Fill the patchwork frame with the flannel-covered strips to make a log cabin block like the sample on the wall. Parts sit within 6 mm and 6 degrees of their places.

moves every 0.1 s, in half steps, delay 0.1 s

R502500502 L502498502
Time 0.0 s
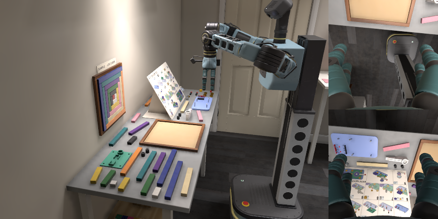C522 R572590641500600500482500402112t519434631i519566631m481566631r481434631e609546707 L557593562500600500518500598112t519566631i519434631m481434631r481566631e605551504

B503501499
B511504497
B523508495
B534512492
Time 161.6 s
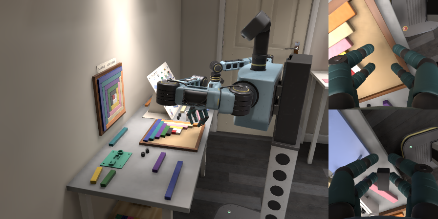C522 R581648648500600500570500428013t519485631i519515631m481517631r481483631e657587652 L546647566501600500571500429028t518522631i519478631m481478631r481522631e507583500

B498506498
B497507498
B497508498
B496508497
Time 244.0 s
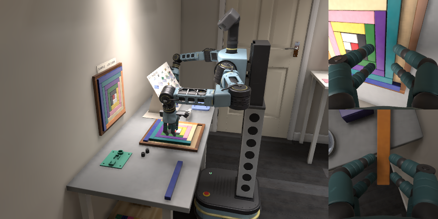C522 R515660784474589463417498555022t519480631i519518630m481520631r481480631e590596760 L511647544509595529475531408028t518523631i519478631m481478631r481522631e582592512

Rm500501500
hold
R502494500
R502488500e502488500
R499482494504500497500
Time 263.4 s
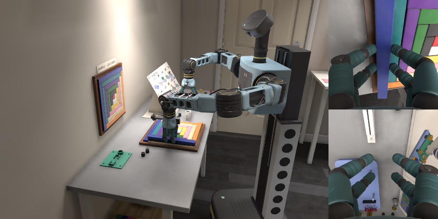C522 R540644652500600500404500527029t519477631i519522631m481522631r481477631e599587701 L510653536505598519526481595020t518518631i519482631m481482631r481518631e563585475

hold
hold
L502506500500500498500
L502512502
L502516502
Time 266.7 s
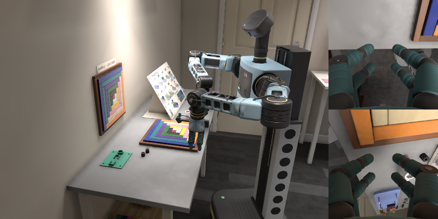C522 R550650600490595530406481530029t519477631i519522631m481522631r481477631e550582658 L539643500500600504526496597028t518522631i519477631m481478631r481522631e595583451

L541500453
L520500476496500499500
hold
hold
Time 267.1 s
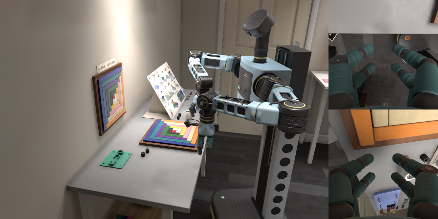C522 R550650600490595530406481529029t519477631i519522631m481522631r481477631e550582658 L546643492500600500526500597028t518522631i519477631m481478631r481522631e608586448

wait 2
R502500502
hold
L501498504
L501498506
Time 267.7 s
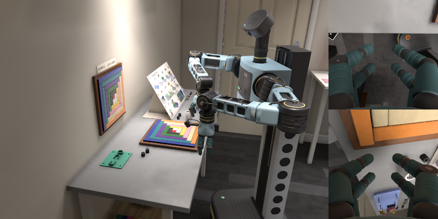C522 R550650600490595529406481529029t519477631i519522631m481522631r481477631e550582658 L546644492500600500526500597028t518522631i519477631m481478631r481522631e608586448

R503500504
L503498504
hold
hold
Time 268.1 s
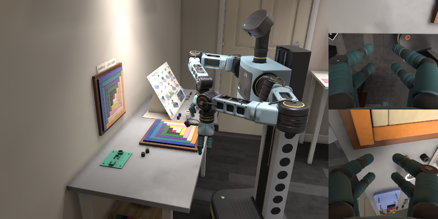C522 R550650600490595529406481529029t519477631i519522631m481522631r481477631e550582658 L546643492500600500526500597028t518522631i519477631m481478631r481522631e607586448

R500506502
R500512502
R500522502
R502528502
R502526500
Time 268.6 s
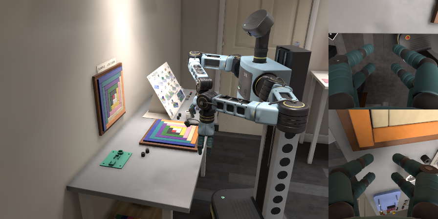C522 R550652600490595530406481529029t519477631i519522631m481522631r481477631e550583658 L546643492500600500526500597028t518522631i519477631m481478631r481522631e607586448

R502518500
R499508496
R499502494
R499500494
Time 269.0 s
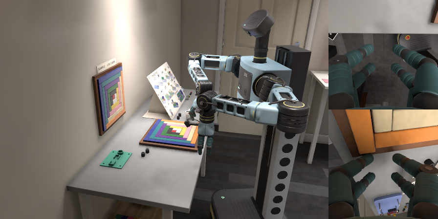C522 R550656600490595530406481529029t519477631i519522631m481522631r481477631e549585657 L546643492500600500526500597028t518522631i519477631m481478631r481522631e607586448

hold
hold
R503498504
R503490504
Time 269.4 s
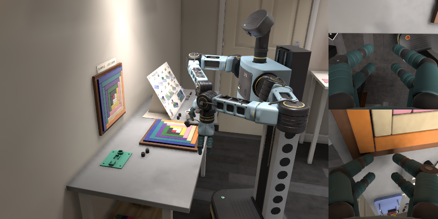C522 R550656599490595530406481529029t519477631i519522631m481522631r481477631e549585656 L546643492500600500526500597028t518522631i519477631m481478631r481522631e607586448

R503478506
R503468504
R503464504
R502474502
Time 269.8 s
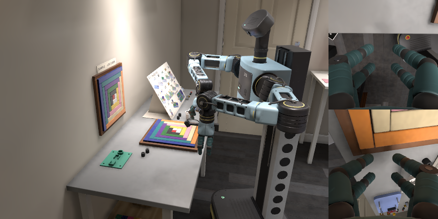C522 R550653599490595529406481529029t519477631i519522631m481522631r481477631e549584657 L546643492500600500526500597028t518522631i519477631m481478631r481522631e607586448

R502486502
hold
hold
hold
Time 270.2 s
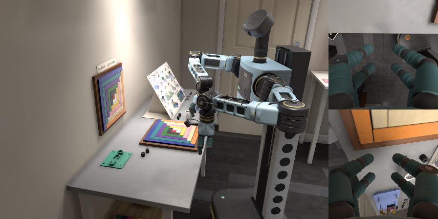C522 R550650599490595529406481529029t519477631i519522631m481522631r481477631e550582658 L546643492500600500526500597028t518522631i519477631m481478631r481522631e607586448

R500486502
R501474504
R499468516498500500500e510478525
R496472537494500499500
R489482577488502498500
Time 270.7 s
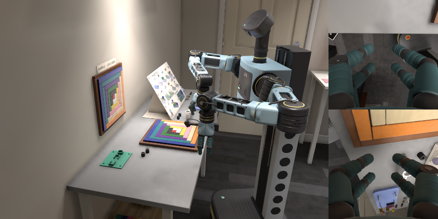C522 R550646600490595529406481529029t519477631i519522631m481522631r481477631e550581659 L546643492500600500526500597028t518522631i519477631m481478631r481522631e607586448

R481490613483502495500
R475496640479504493500
R475498652476502492500
R474500657476502492500
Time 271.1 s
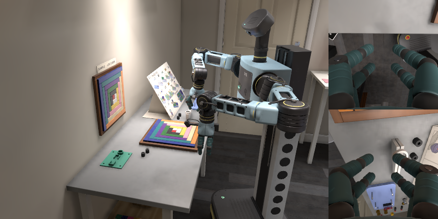C522 R546644616493598520406487532029t519477631i519522631m481522631r481477631e563581680 L546643492500600500526500597028t518522631i519477631m481478631r481522631e607585448

R473500655476502492500
R477500638479502493500
R481500615483500495500
R488500575489500498500
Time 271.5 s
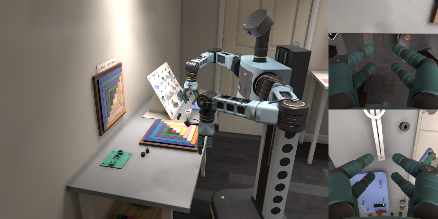C522 R542644642498600504406497534029t519477631i519522631m481522631r481477631e591585698 L546643492500600500526500597028t518522631i519477631m481478631r481522631e607585448

R493500540
hold
hold
R502498502
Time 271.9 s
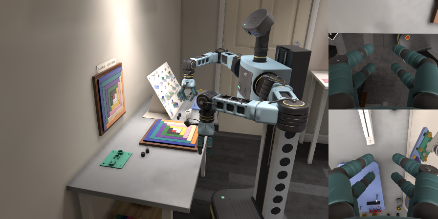C522 R540644652499600499406500534029t519477631i519522631m481522631r481477631e599586701 L546643492500600500526500597028t518522631i519477631m481478631r481522631e607585448

hold
hold
hold
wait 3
R502498498
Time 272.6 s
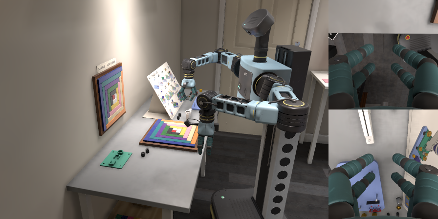C522 R540644652499600500406499535029t519477631i519522631m481522631r481477631e599586701 L546643492500600500526500597028t518522631i519477631m481478631r481522631e607585448

hold
hold
hold
hold
hold
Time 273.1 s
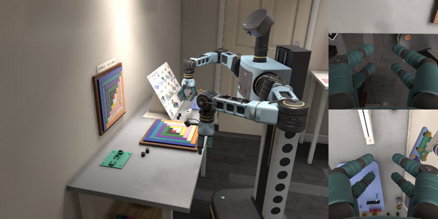C522 R540644651499600500406499535029t519477631i519522631m481522631r481477631e599586701 L546643492500600500526500597028t518522631i519477631m481478631r481522631e607585448

hold
hold
hold
hold
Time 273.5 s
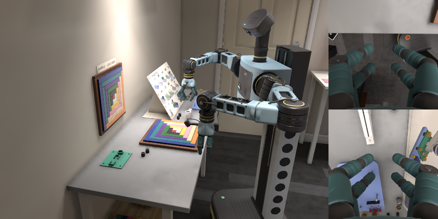C522 R540644651499600500406499535029t519477631i519522631m481522631r481477631e599586701 L546643492500600500526500597028t518522631i519477631m481478631r481522631e607585448

hold
hold
hold
hold
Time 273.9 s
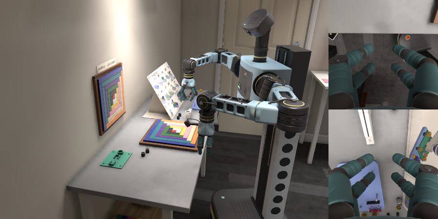C522 R540644651499600500406499535029t519477631i519522631m481522631r481477631e599586701 L546643492500600500526500597028t518522631i519477631m481478631r481522631e607585448

done
